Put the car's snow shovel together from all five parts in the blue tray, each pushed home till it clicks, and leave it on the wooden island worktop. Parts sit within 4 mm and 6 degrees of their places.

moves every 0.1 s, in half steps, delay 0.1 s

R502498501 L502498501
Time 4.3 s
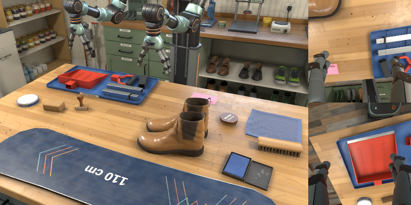C531 R398629603500600500585500447126t500425646i512574647m488574647e441594666 L502620518500600500415500553126t500575645i512426647m488426647e545587581

B501495504
B504483513
B509468524
B513455533
B514449538
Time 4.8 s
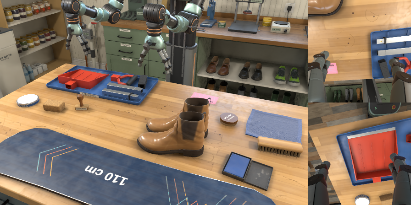C531 R392628597500600500588501452126t500425646i512574647m488574647e429594663 L501620519500600500412499548126t500575645i512426647m488426647e538586584

B513451537
L501498504 B511460531
R512492501 B508474520
B503490509
hold
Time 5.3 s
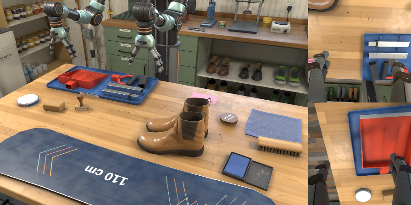C531 R378629588501600500592499461126t500425646i512574647m488574647e411594657 L494620522501600500408501539126t500575645i512426647m488426647e528587590

hold
hold
hold
hold
L496498501
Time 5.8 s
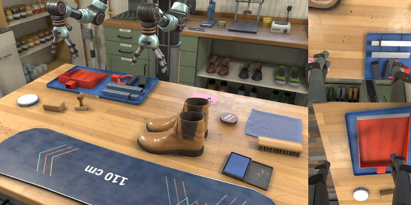C531 R380629588500600500592500461126t500425646i512574647m488574647e412594657 L496620522500600500408500539126t500575645i512426647m488426647e528586590

hold
hold
hold
R503500497500518500500t500504500i500496500m500496500 L501502504499508502500t500496500i500504500m500504500
R499504489500536500500t500512500i500488500m500488500 L494508507501516504500t500488500i500512500m500512500
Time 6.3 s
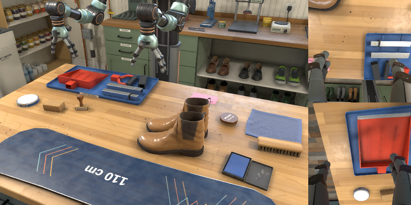C531 R380629588500600500590500456126t500426646i512573647m488573647e412594657 L496620522500600500409500541126t500574646i512427647m488427647e528587590

R500506484498548499500 L492512508503522505500t500488500i500512500m500512500
R503506480498556499500t500510499i500490499m500490499 L494514509500524506500t500490500i500511500m500511500
R504506478499562498500t500507499i500490499m500490499 L493516511500530508500t500493500i500511500m500511500
R506506479501566498500t500506500i500489500m500489500 L492518514502534509500t500494500i500511500m500511500
R506506479500568500500t500506500i500488500m500488500 L491520516502536509500t500495500i500511500m500511500
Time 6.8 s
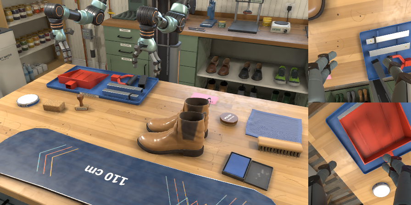C531 R380631582502600500554499416096t500441645i512555646m488555646e414593652 L493624524494600502423494563096t500559646i512446647m488446647e529589592

R506508479500566500500t500506500i500487500m500487500 L490520516499536510500t500494500i500511500m500511500
R506508479498566499500t500507500i500488500m500488500 L490518516499536512500t500493500i500511500m500511500
R508506479500568500500t500508500i500488500m500488500 L489518518499536512500t500492500i500511500m500511500
R510506478501566498500t500509500i500495500m500495500 L490518516499536512500t500491500i500512500m500512500
R510506478501566498500t500509500i500495500m500495500 L491518516499536512500t500491500i500512500m500512500
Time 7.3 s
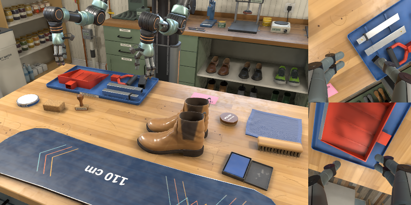C531 R382634576502600499494499400069t500452646i512538647m488538647e416591646 L489630528485599505450488586070t500548646i512462647m488462647e531591595

R510506478500568500500t500509500 L491518518497536512500t500491500i500511500m500511500
R512506478500568500500t500505500i500499500m500499500 L489516518497536512500t500492500i500505500m500505500
R512504478500568500500t500508499i500491499m500491499 L488516520497536512500t500489500i500504500m500504500
R514506479500568500500t500503500i500499500m500499500 L491516518494536513500t500488500
R514504479500568500500t500508499i500495499m500495499 L491516518494536515500t500496499i500506499m500506499
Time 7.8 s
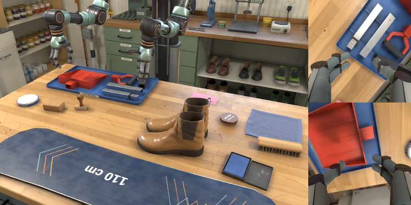C531 R384636569501600499436500423053t500463645i512532646m488532646e419590641 L485635533476597509483487598045t500534646i512472647m488472647e533594599

R514504479500568500500t500501500i500503500m500503500 L490516520494536515500t500486496i500513497m500513497
R516504478500568500500 L490514520494534515500t500497500i500500499m500500499
R516504478502566501500 L491514518494534513500i500496501m500496501
R518502478502566501500 L491512518492532512500
R518502478500568500500 L491514518492530514500t500501500i500497501m500497501
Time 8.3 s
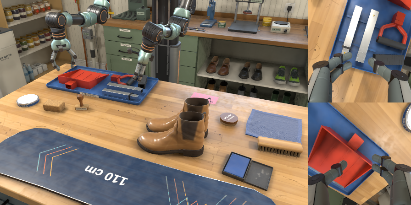C531 R388638563501600499403500477054t500464645i512535646m488535646e422587635 L482640538468594512517493598037t500528646i512474647m488474647e535596602

R520502479500566500500 L493516517492528512500
R520504480500562500500 L496518514493522511500
R517508482499558502500 L497526510496514507500
R515516483499550502500 L500530508499508504500
R509528488500530500500 L503526505499504502500
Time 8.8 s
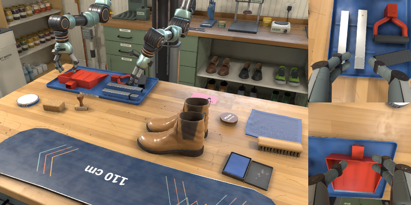C531 R393640557500600499406500533054t500464645i512535646m488535646e426585630 L481646541462591514535500594038t500528645i512473647m488473647e536598605

R505536495500512500500 L503520503
R504524501 L504510501
R501506502500500500500 L501502502
L501498502
hold
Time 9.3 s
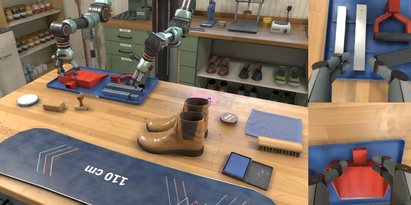C531 R393646556500600500407500538054t500464645i512535646m488535646e426584629 L481649541462591514535500594038t500528645i512473647m488473647e537598605

hold
hold
R503498505
R503496505 L501496502
hold
hold
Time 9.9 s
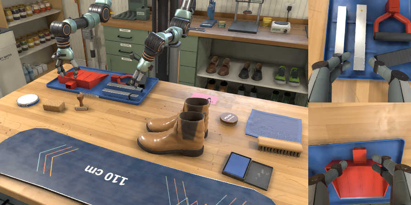C531 R393646556500600500407500538054t500464645i512535646m488535646e426584629 L481649541462591514535500594038t500528645i512473647m488473647e537598605

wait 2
R501502502 L499500502
R499506502 L499504502
R499510502 L499506502
R499508502 L499504502
R501508502 L499504502
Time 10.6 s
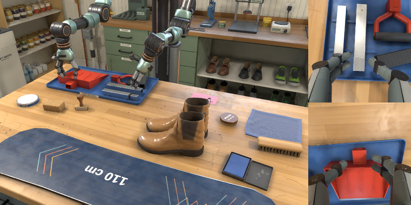C531 R393648556500600500407500538054t500464645i512535646m488535646e426584629 L481650541462591514535500594038t500528645i512473647m488473647e537598605

R501508502 L499506502
R501508502 L499506502
R501510502 L499506502
R501510502 L500504500
R501508502 L502504501
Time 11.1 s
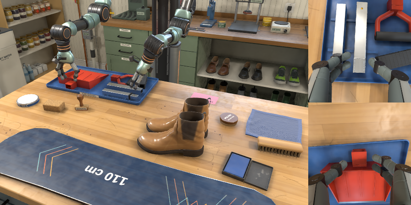C531 R393651556500600500407500538054t500464645i512535646m488535646e426584629 L480652541462591514535500594038t500528645i512473647m488473647e537598605

R501508502 L501506502
R501508502 L501506502
R501508502 L501506502
R501510502 L501506502
R501510502 L501506502
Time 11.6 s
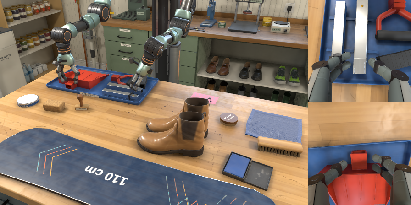C531 R393654556500600500407500538054t500464645i512535646m488535646e425583628 L480654541462591514535500594038t500528645i512473647m488473647e537598604

R501508502 L501506502
R503508503 L502504501
R502508501 L502504501
R502508501 L501506502
R501508502 L501506502
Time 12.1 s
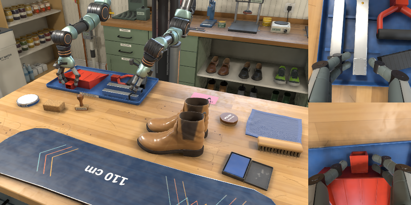C531 R393657556500600500407500538054t500464645i512535646m488535646e425582627 L480656541462591514535500594038t500528645i512473647m488473647e537598604

R501508504 L501506502
R501506504 L501504502
hold
hold
hold
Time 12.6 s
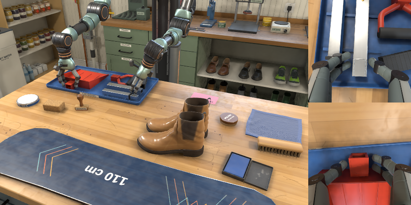C531 R393659556500600500407500538054t500464645i512535646m488535646e425582627 L480658541462591514535500594038t500528645i512473647m488473647e537598604

R503498503t500504500i500496500m500496500 Lt500495500i500506500m500506500
hold
Rt500504500i500496500m500496500
Rt500504500i500496500m500496500 Lt500495500i500506500m500506500
Rt500504500i500496500m500496500 Lt500501500i500506500m500506500
Rt500504500i500496500m500496500 Lt500497499i500503499m500503499
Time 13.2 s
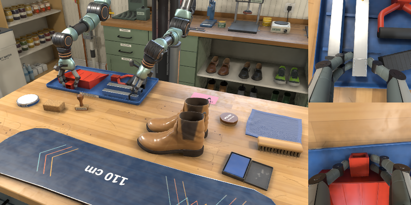C531 R393659556500600500407500538043t500469645i512530646m488530646e425582627 L480658541462591514535500594027t500524646i512480647m488480647e537598604

Rt500504500i500496500m500496500 Lt500482493i500513495m500513495
Rt500504500i500496500m500496500 Lt500468484i500522490m500522490
Rt500504500i500496500m500496500 Lt500463480i500527487m500527487
Rt500499500i500496500m500496500 Lt500465481
Rt500510497i500493498m500493498 Lt500465481i500528487m500528487
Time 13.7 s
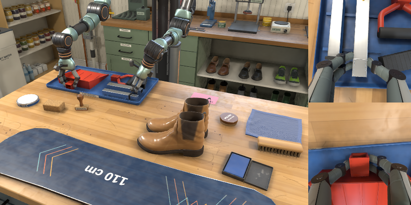C531 R393659556500600500407500538036t500472645i512525646m488525646e425582627 L480658541462591514535500594023t500521644i512481646m488481646e537598604

Rt500524491i500483495m500483495
Rt500537482i500474490m500474490
Rt500536482i500473489m500473489
R501492502i500471489m500472489 L502494501
R501484502t500535482 L501488502
R501472502 L501480502
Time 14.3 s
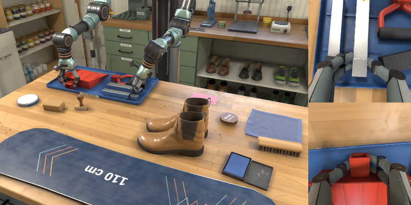C531 R393659556500600500407500538031t500476644i512524646m488524646e425582627 L480658541462591514535500594023t500521644i512481646m488481646e537598604

R501458502 L501470502
R501446502 L501460502
R501438502 L501456502
R501440502 L501458502
R501448502 L502462501
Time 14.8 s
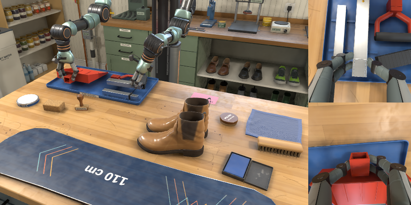C531 R393646556499600499407500538031t500476644i512524646m488524646e426584629 L480649541462591514535500594023t500521644i512481646m488481646e536598605

R501460502 L502470501
R501478502
Rm500471488
L501498502
hold
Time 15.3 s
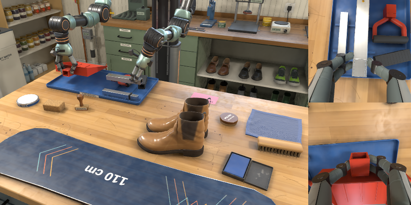C531 R393640556500600499407500538031t500476644i512524646m488524646e426584629 L480644541462591514535500594023t500521644i512481646m488481646e536598605

R506490502502496499500 L500494500
R510480494502486499500 L500490494
R516468486502476501500 L497486487500498500500
R525454478504464501500 L495482480499496498500
R532442473504452501500 L494476478
